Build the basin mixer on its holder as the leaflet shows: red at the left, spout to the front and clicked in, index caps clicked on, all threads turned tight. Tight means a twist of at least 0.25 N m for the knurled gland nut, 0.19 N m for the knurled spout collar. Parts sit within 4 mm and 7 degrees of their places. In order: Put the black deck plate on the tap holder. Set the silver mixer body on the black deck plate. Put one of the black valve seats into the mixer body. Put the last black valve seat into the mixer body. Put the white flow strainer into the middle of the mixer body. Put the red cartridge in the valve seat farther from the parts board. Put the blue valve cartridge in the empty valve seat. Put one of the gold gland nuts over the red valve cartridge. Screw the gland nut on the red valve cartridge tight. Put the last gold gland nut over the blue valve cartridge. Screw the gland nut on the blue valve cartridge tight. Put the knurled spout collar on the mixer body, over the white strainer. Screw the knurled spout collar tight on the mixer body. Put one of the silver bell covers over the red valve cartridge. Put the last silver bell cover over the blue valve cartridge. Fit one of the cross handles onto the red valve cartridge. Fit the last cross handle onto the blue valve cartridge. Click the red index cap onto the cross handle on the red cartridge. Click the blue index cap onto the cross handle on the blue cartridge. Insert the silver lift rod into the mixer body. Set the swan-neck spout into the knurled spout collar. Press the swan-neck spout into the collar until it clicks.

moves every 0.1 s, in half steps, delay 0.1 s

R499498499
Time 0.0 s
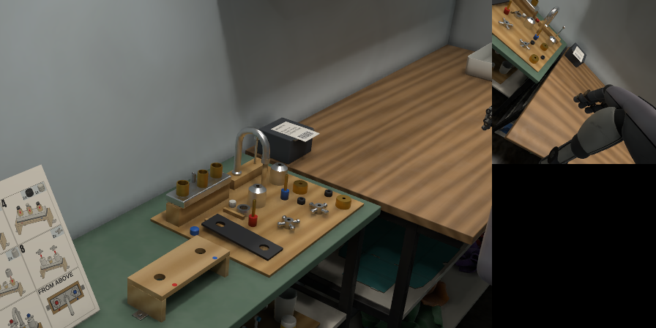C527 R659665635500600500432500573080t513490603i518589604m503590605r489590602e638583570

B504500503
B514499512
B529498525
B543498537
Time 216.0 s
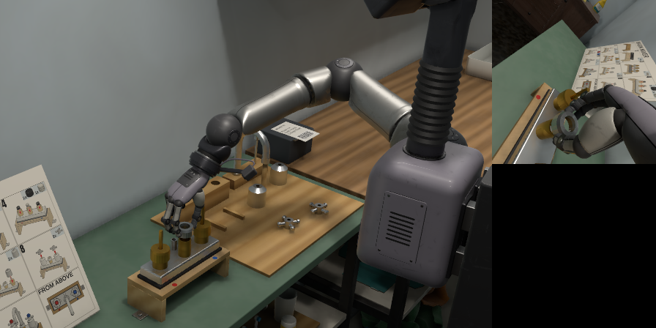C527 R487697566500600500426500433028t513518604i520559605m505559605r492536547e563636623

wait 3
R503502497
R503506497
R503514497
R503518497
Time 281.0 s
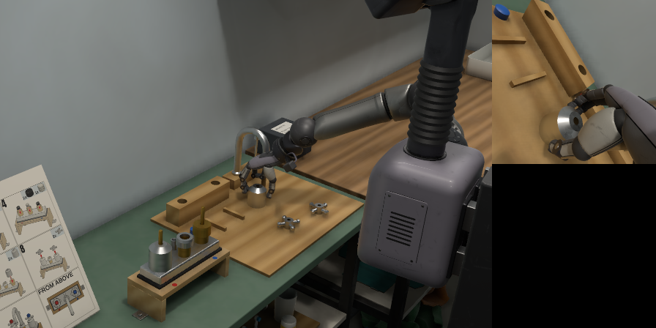C527 R525723656499600500407499537046t513510605i520570606m505568606r492534555e613646633

Rt500504500i500495500m500494500
Rt500499500i500494500m500500499
Ri500494500
Rt500503500i500498500m500497499
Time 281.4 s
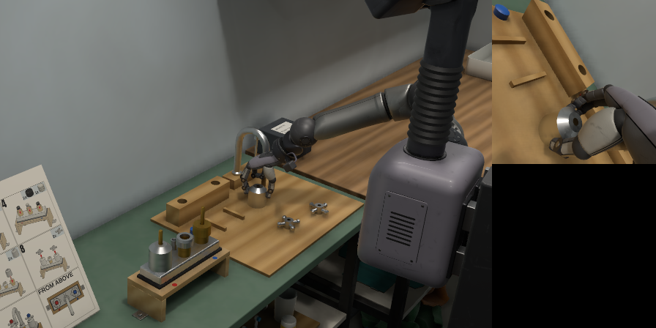C527 R525723656499600500407499537040t513511605i520564606m505564606r492534555e613646633

Rt500509499i499498499m500494499r500500499
Rr500500497
R500496497m500497499
R500478497500504500500i500497499m500496499
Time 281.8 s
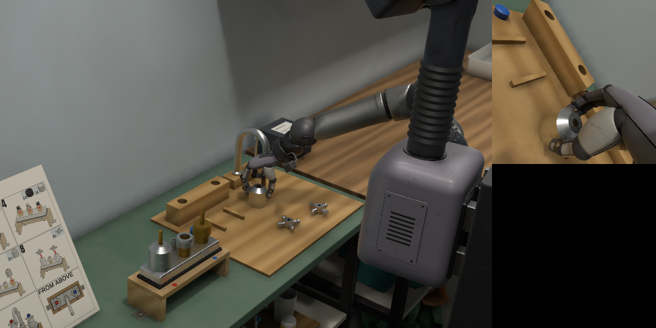C527 R525723656499600500407499537039t513512605i520563605m505563605r492534554e613646633

R498458490500508500500t500509499i500496500m500495499r500500498
R486438466500516500500r500500498
R474426433500522500500r500500498
R461424405501528498500t501511499i499495499m500494499r500500498
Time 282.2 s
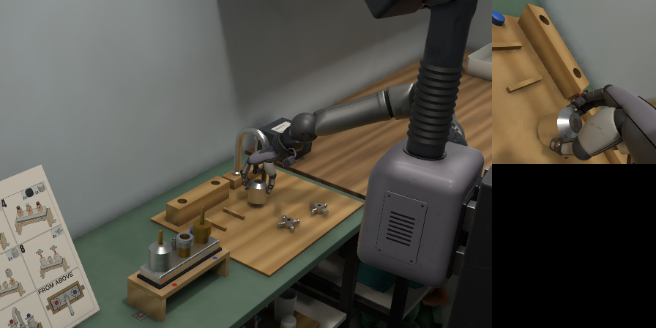C527 R525719655499600500408499540038t513512604i520563606m505563605r492534551e615646633

R455426387501532498500t501512499r500500498e468482505
R453430380500534500500i499495499m500493498r500501498
R454432376500534500500t501512498
R452432374500534500500r500501499
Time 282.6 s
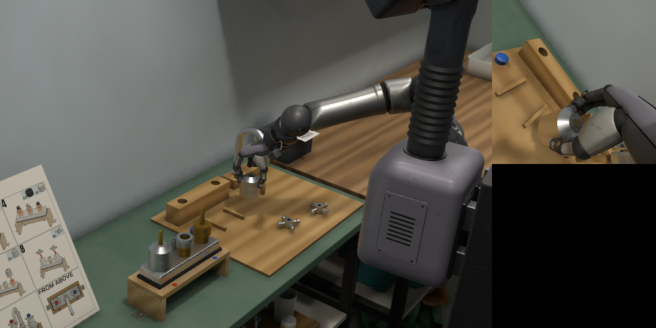C527 R519708639500600500416500554038t513512605i520563605m505563606r492534549e611643633

R452430374500534500500
R452430374500534500500
R452432374500534500500r500501499
R454432373500534500500e375446466
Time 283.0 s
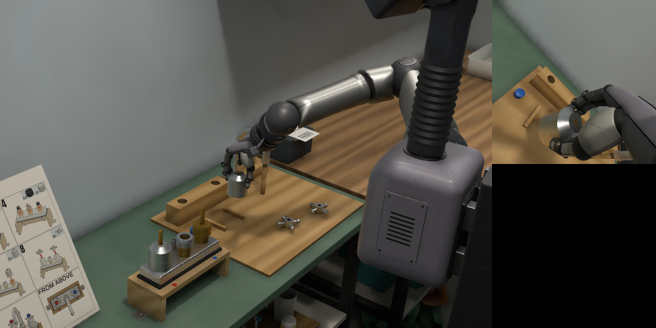C527 R511697620500600500427500569038t513512604i520563605m505562605r492535548e597636633

R454432373500534500500
R454432373500534500500
R452434374500534500500
R452438374500534500500e382456420
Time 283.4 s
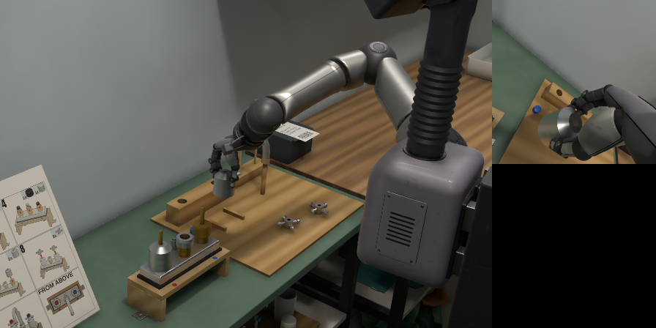C527 R504687601500600500441500581038t513512604i520563605m505563605r492536547e577627627

R457450381500532500500e393466416
R467480407500524500500e416486432
R479508437t499512498
R489518466500508500500
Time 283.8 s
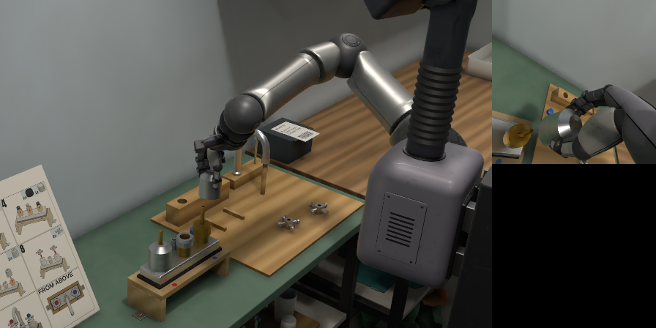C527 R497679583500600500456500590037t514513604i520562605m505563605r492536547e560621615

R496514486
hold
hold
hold
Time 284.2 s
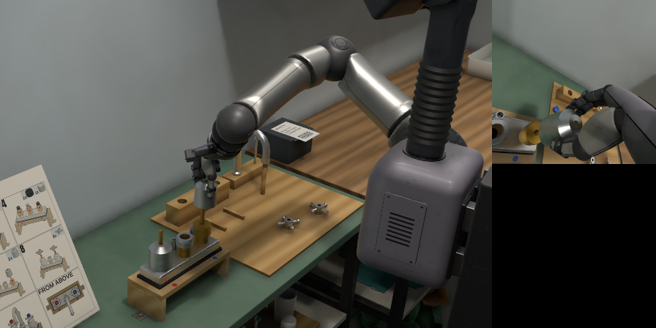C527 R496681579500600500459500591037t513513604i520562605m505563605r492536547e556621612

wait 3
R501500498
hold
hold
R500500497503500497500
R495500496505500497500
hold
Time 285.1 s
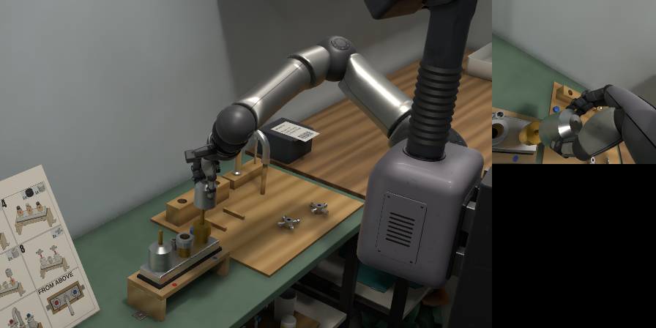C527 R496681579500600500459500591037t513513604i520562605m505563605r492536547e556621612

R495502496
R498518496
R500536497
R501550498
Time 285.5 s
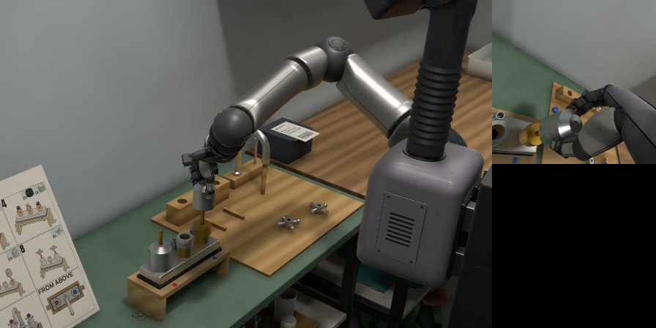C527 R495683579501600502459499591037t513513604i520562605m505563605r492536547e555621610

R501552498e487528503
R501544498
R501536498
R501530498
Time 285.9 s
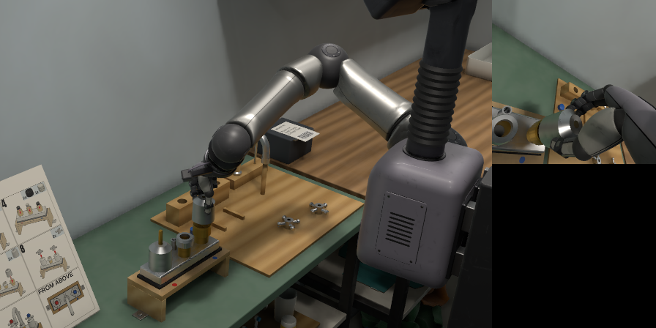C527 R495691579501600502459499591037t513513604i520562605m505563605r492536547e553625611

R500526497
R500526497
R501524498
R501518498
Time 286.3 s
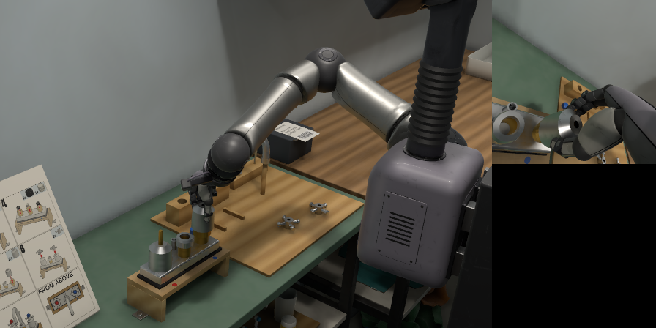C527 R495695579501600502459499591037t513513604i520562605m505563605r492536547e551627610

hold
hold
hold
hold
R501512498
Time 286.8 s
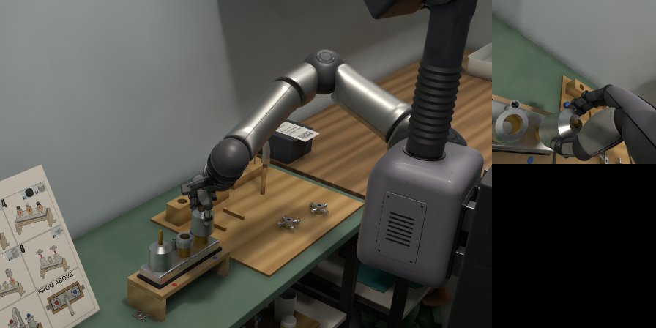C527 R495697579501600502459499591037t513513604i520562605m505563605r492536547e551628610

R501526498t499511499i500496500m500492498
R501534498
R501532498
R501522498
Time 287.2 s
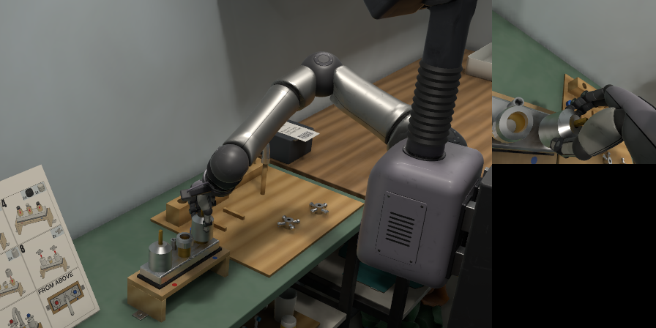C527 R495701579501600502459499591037t513513604i520562606m505563605r492536547e550629610

Rt500509499i500498499m500494498
Rt500503500i500499500m500498500
Rt500499500i500501500m500501500
Rt500498500i500502500m500502500
Rt500496500i500503500m500503500
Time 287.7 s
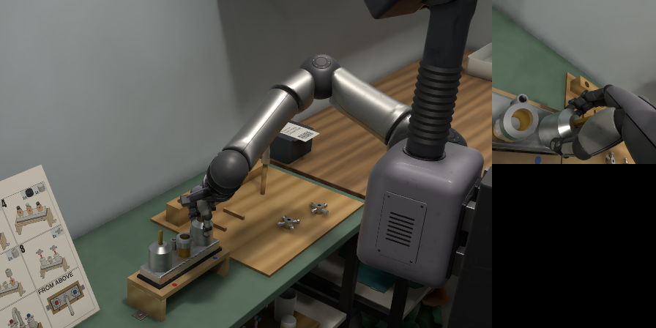C527 R495703579501600502459499591040t513511605i520563606m505565606r492536547e550631610

Rt500496500i500504500m500504500
Rt500493500i500510500m500508500r500499504
Rt500496500i500508500
Rr500499504
Rr500499504
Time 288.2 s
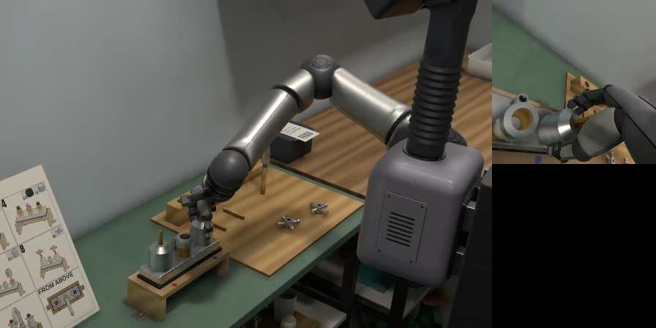C527 R495703579501600502459499591054t513505605i520572606m505572606r492535550e550631610

Rr500499504
Rr500499504
hold
Rt500501500
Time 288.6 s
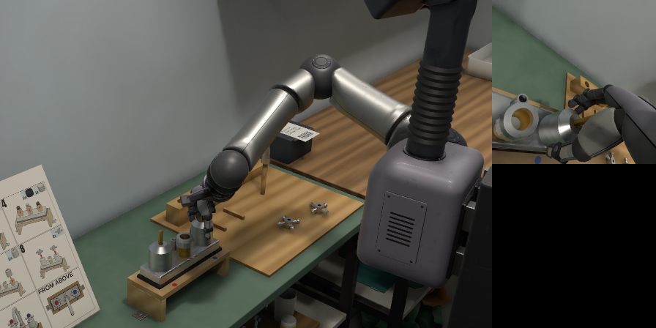C527 R495703579501600502459499591056t513505605i520573606m505573606r492534554e550631610

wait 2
R501482498e505498504
R501462498e509488505
R501436498e515474504
R501418498e517466504
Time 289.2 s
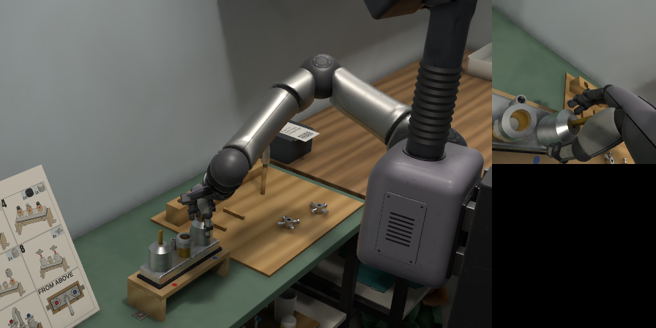C527 R495701579501600502459499591055t513506605i520573606m505573606r492534555e550630610

R503420497
R501430496
R500456497
R500476497
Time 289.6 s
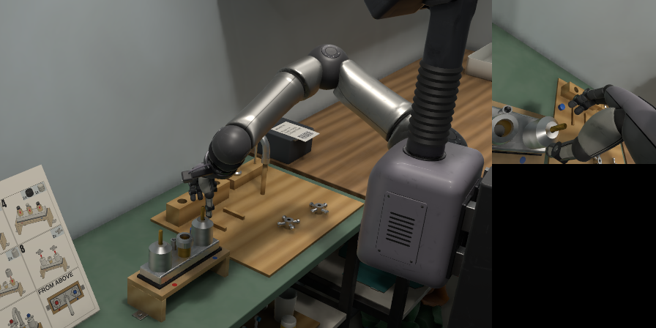C527 R495689579501600502459499591055t513506605i520573606m505573606r492534555e553625611

hold
hold
hold
hold
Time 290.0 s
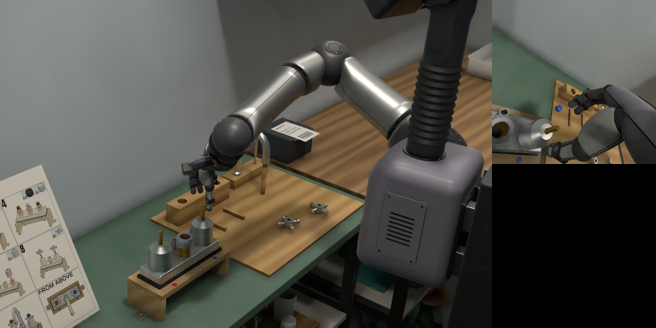C527 R495686579501600502459499591055t513506605i520573606m505573606r492534555e553624611

Rt500499500i499501500m500499500
Rt500496500i498505500m499490497
Rt500490500i495510500m499471483
Rt500487499i495513499m500466467
Rt500488499i494510498m501475465
Rm501490476
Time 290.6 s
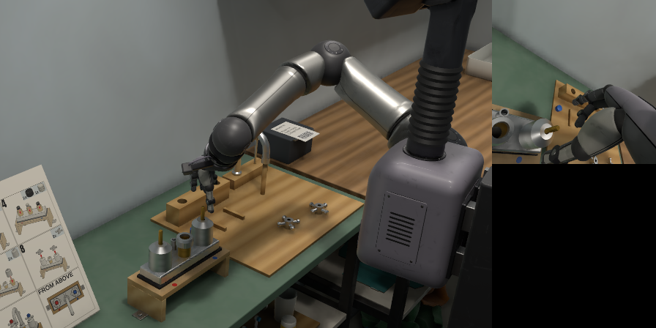C527 R495686579501600502459499591056t513495604i516585605m504541582r492534555e553624611

Rt500496499i498502499
Rm500499495
Rm500500496
hold
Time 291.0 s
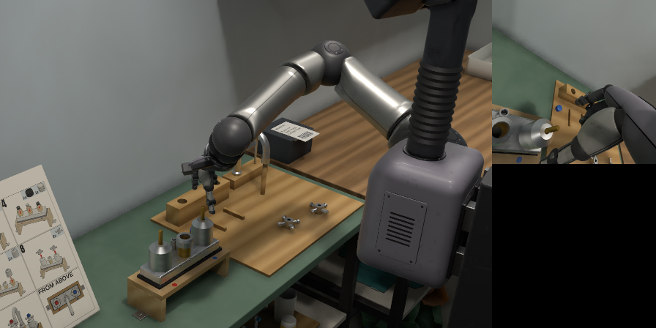C527 R495687579501600502459499591059t513490603i513587604m505536565r492534555e553624611

hold
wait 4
R512498510500492500500t500504501i500498501
R527500527500486500500t500515501i500490501
R550516553500478500500t500516501i500488501
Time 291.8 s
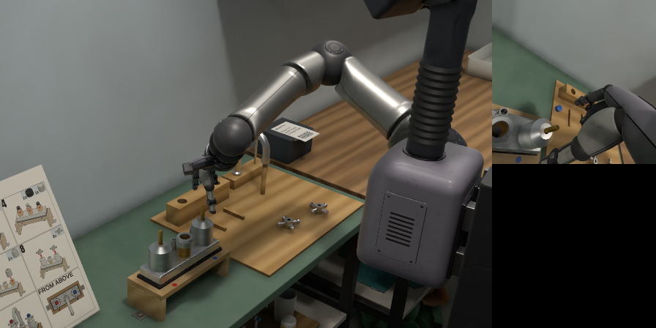C527 R496687579501600502458499591057t513491604i513586605m505536563r492534555e554624611

R569536574498474499500t500513500i500489500e592518577
R585552589498470499500t500512500i500490500e616532586
R593560595498468499500t500512500i500490500e636544586
R596564595499466502500t500507500i500489500
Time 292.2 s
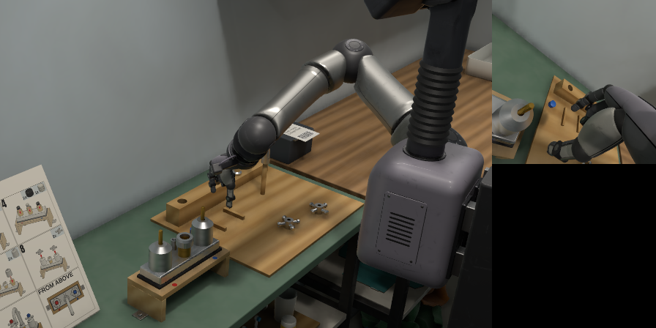C527 R506692591501600502445499584032t513509604i513571606m505536563r492534555e566625621

R596566595499466502500t500504500i500496500
R596566595499466502500t500502500i500496500
R596566595498466499500t500499500
R596566595498466499500t500503500i500493499m500500499r500500499
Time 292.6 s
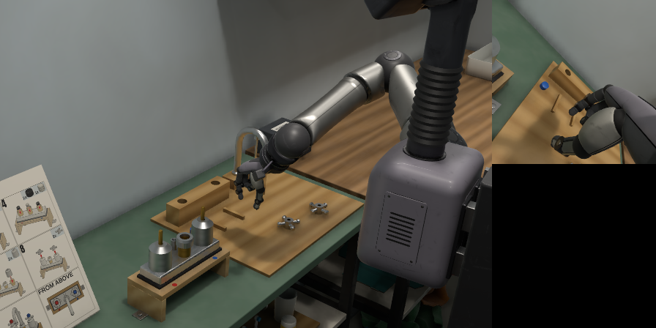C527 R520702607500600501431499572022t513515604i513563606m505536562r492534555e591633632

R596566595499468502500t500502500i500499500m500501500r499500500
R594566594499468502500m500500501r500500501
R591564588499470502500m500500501r500500501
R575556573500474500500
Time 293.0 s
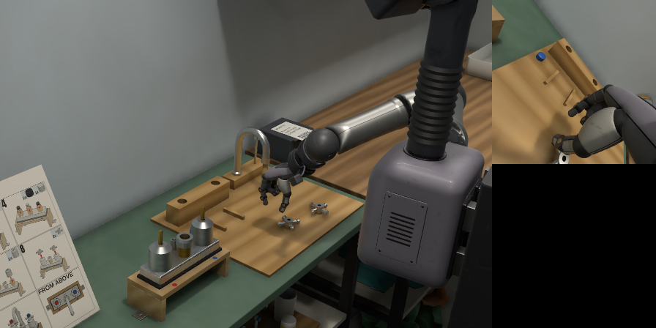C527 R535713622500600500419500559019t513517605i513562606m505537563r491534556e620646632

R556544555500480500500
R532530534
hold
R505506507
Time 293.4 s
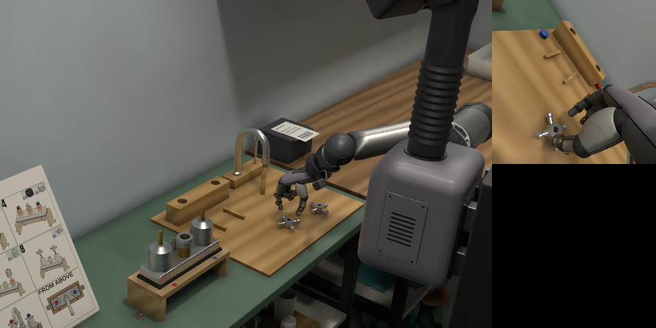C527 R544719630500600500413500550019t513517605i513562606m505536563r492534556e637656624

hold
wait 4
R497498497
hold
hold
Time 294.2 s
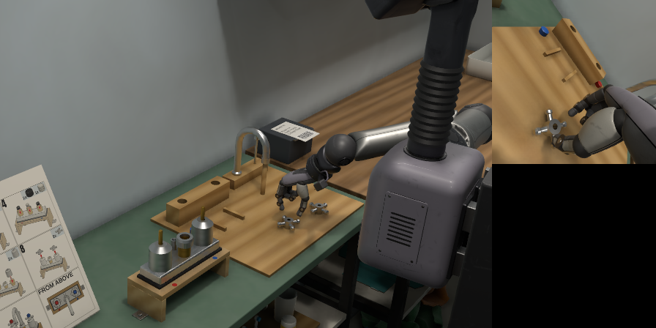C527 R544720631500600500413500550019t513517605i513562606m505536563r492534556e637656623

hold
R498518499502488501500
R497534500502478501500
R497546500502476501500
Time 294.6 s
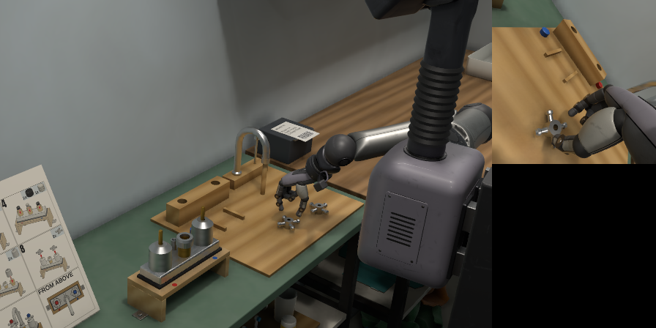C527 R544721631500600500412500548019t513517605i513562606m505536563r492534556e637656624

R497542500501482498500
R498530499
hold
hold
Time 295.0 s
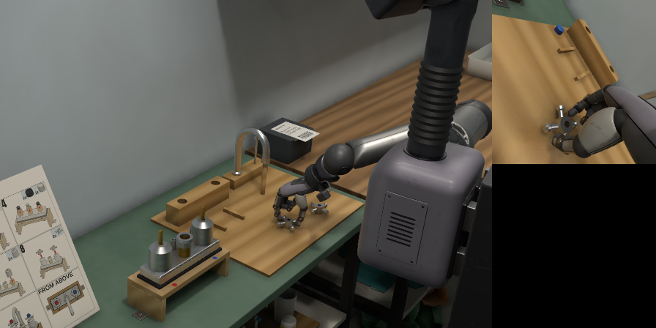C527 R544727631500600500408500539019t513517605i513562606m505536563r492534556e635655625

hold
hold
Rt500505500i500494500
hold
Rt500505500i500493500
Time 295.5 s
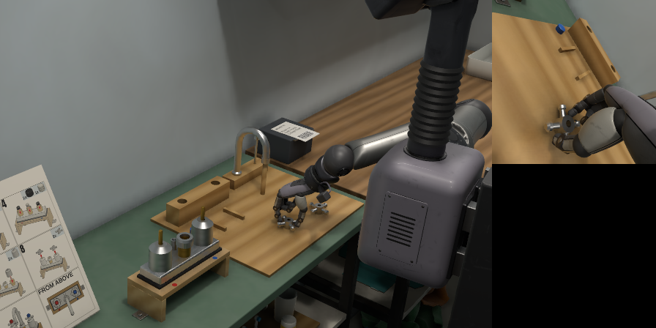C527 R544728631500600500408500539016t513519605i513560606m505536563r492534556e635655625

Rt500504500i500493500
Rt500504500i500493500
Rt499500500i500496499
Rt500504499i501494498m500500499r500500499
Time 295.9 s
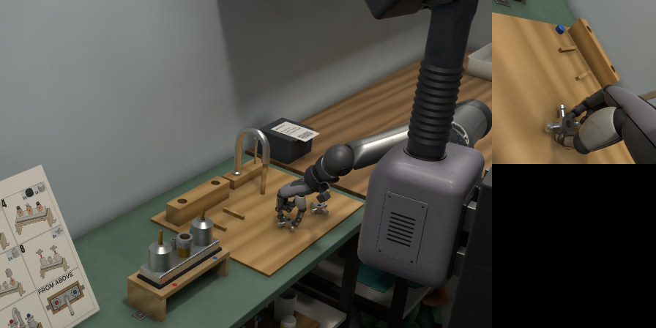C527 R544728631500600500408500539010t513522605i513554606m505536563r492534556e635655625

Rt501509497i502490496m500500497r500500497
R500488497t501510497i501492497
R498470496500504500500t501511498i501492498m500500497
R489450478500512500500t501507499i501494499m500500497r500500498
